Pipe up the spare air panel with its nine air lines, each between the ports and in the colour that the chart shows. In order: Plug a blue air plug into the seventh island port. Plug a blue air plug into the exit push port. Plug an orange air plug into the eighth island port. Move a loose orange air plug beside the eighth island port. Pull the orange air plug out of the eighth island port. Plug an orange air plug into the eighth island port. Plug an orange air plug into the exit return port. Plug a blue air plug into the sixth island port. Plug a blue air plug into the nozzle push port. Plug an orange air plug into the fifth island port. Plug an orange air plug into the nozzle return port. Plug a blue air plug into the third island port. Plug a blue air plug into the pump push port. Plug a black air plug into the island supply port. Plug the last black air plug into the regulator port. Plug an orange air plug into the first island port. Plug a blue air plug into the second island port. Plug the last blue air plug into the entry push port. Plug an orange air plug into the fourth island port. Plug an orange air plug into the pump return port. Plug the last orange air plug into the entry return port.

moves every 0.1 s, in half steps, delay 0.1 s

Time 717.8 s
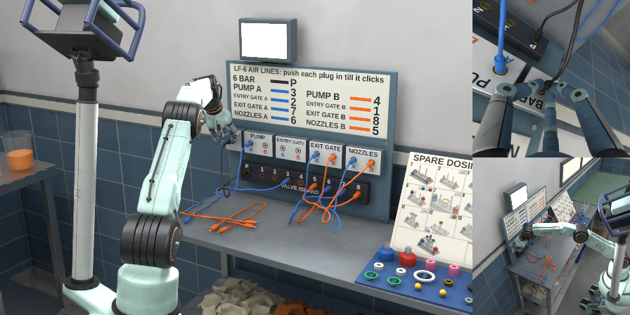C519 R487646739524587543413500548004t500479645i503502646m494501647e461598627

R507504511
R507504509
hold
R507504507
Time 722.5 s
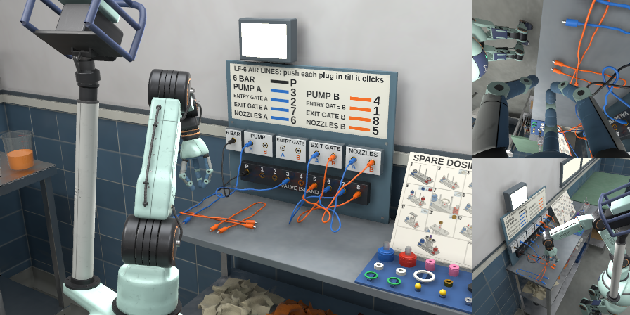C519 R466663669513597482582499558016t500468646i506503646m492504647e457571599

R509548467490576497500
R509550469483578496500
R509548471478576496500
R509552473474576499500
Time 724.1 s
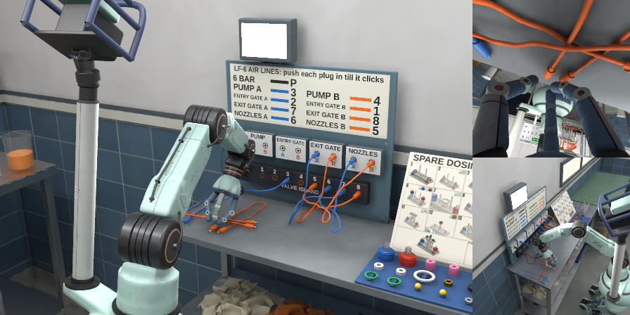C519 R477692668464582455574494432016t500468646i506503646m492504647e476600624

R501506514502482500500
R501512512500486500500
R500516504500494500500
R500518500
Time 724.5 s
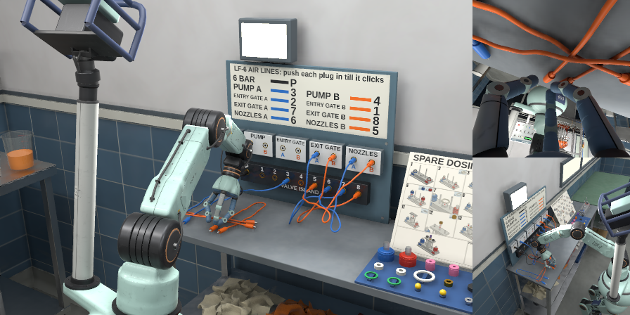C519 R478694670469582452579495439016t500468646i506503646m492504647e475604626

R500518500
R498520502
R498522502
R500514500
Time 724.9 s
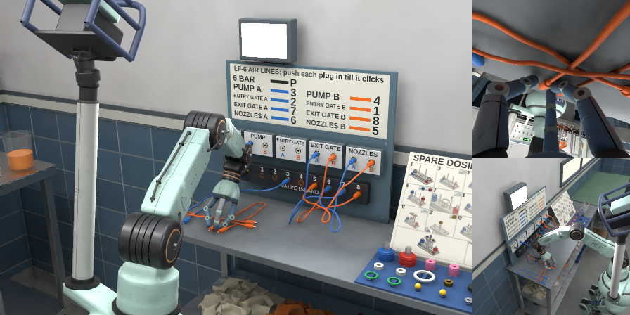C519 R478698670469582452579495440016t500468646i506503646m492504647e475605627

R502510498500500500500t500499501i500499499
Rt500499502
Rt500500502
Rt500500502
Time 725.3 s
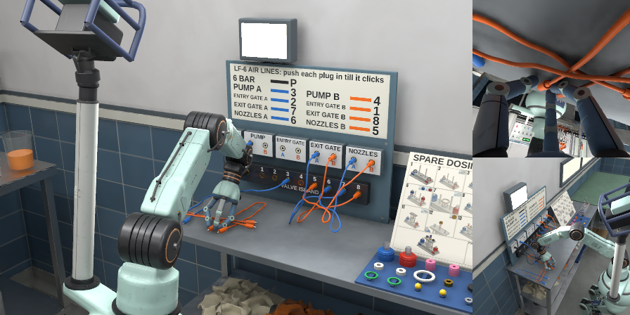C519 R477698670468582453580496440015t500469646i506503645m492504647e476606627

Rt500500502
Rt500505500i498499501m505498499
R500512498t500506499
Rt500507499i497499501
Rm504499499
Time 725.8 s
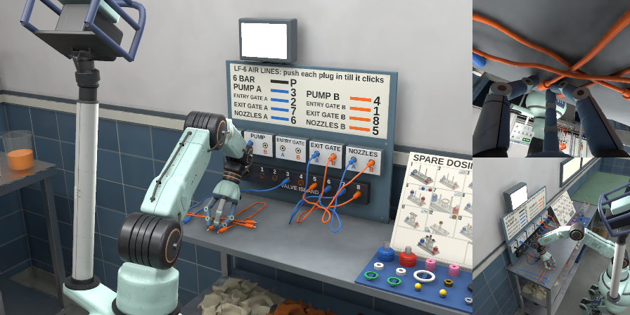C519 R477698670467582453580497439012t500471647i505502646m493503648e476606627

Rt500505500
Rt500506498i492496495m511495494
Rt500519491i477487481m527486479
Rt500531483i465481464m538480462
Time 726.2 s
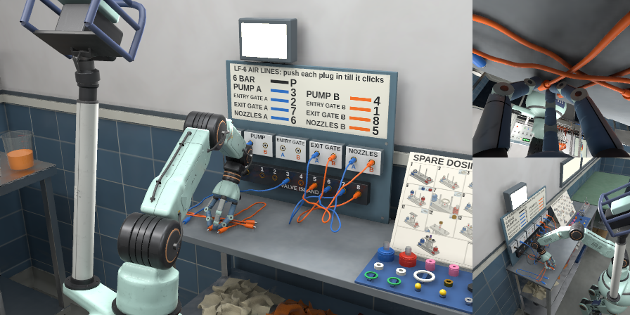C519 R477698670468582453580497439010t500474647i504502647m492503648e476606627

Rt500532481i463480459m540480456
Rm540481457
R502508498
hold
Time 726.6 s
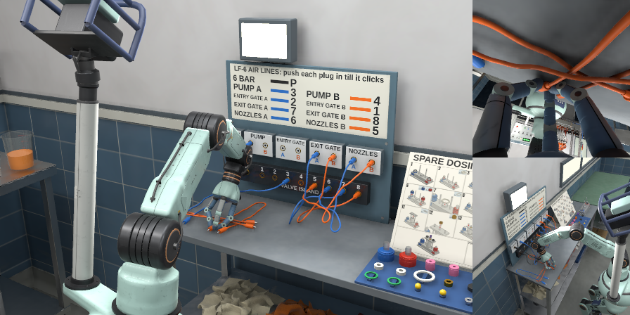C519 R477698670468582453580496440005t500477644i503501645m494500646e476606627

hold
R499492494500500500500t500530483
R493480487500498500500
R478476460500494502500t500528485i465481464m538482462
R467478435500488502500t500522489i470483472m533484470
